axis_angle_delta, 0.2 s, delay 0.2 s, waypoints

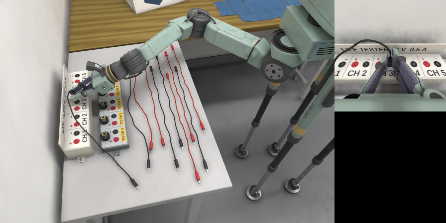R 980 28 93, 88 7 -47, 8 -100 0, 10. Base. Camera 728 667 772, -7 -61 -79, -99 12 0

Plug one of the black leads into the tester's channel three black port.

position: 0.0 0.0 -0.6; rotation: -0.74 0.42 0.52 0.4; gripper: 0.5
base: 0.0 0.0 0.0
